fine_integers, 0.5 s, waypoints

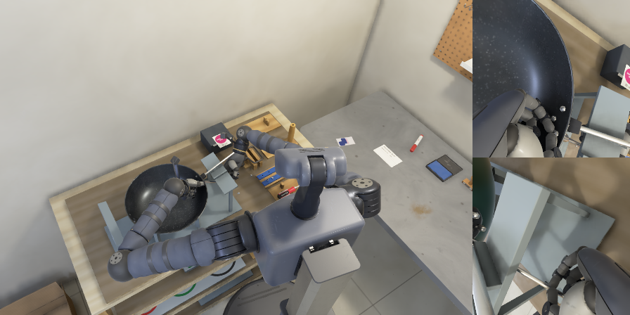R 470 72 111, -95 24 -22, 31 52 -79, 0, tips 17 41 105, 19 56 107, 7 45 63, -11 43 56, -22 42 51. L 461 197 178, 13 -86 -49, -52 -48 70, 0, tips 18 -37 105, 19 -54 108, 7 -45 66, -10 -42 58, -21 -40 53. Base. Camera -417 386 1478, 58 -22 -78, -33 -94 2
46961,7247,11101,-10209,-15074,5012,0,1738,4139,10517,1871,5556,10722,687,4494,6290,-1054,4316,5626,-2207,4202,5122,46078,19711,17834,20564,-5006,4765,0,1771,-3693,10518,1896,-5436,10817,672,-4459,6580,-984,-4173,5829,-2124,-4043,5326,0,0,0

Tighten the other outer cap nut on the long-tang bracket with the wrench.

47006,7141,11043,-10243,-15081,4983,0,2044,6346,9026,2769,2555,7334,687,4491,6288,-985,4252,5577,-2167,4206,5124,45980,19691,17894,20873,-220,1909,31,1762,-3448,10534,1818,-5677,10807,674,-4450,6550,-990,-4176,5858,-2080,-4041,5356,-3,-5,3
